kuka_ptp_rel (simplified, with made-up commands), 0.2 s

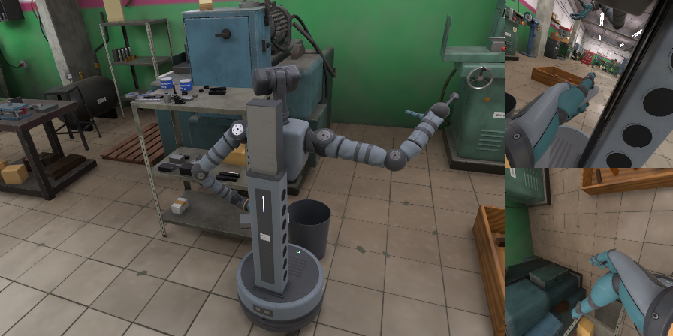R joints 119 103 -82 79 -70 89 -82, 370 -496 936, 69 70 -19, 25 -47 -85, 96, tips 15 -12 123, 21 106 124, 4 106 125, -13 107 122, -28 104 102. L joints -37 43 -34 95 124 -62 -82, -6 48 527, -64 -67 -39, -58 75 -33, 0, tips 65 -96 79, 22 -46 82, 5 -46 79, -11 -42 73, -29 -47 75. Torso joints 494. Camera -1166 -480 1510, 78 40 -48, 42 -90 -6

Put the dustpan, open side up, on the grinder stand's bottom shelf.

R: PTP_REL {A1 -0.01, A2 -0.01, A3 -0.02, A4 -0.06, A5 0.02, A6 0.00, A7 -0.05}
L: PTP_REL {A1 -7.68, A2 1.11, A3 6.14, A4 -6.67, A5 8.14, A6 -5.65, A7 -9.71}
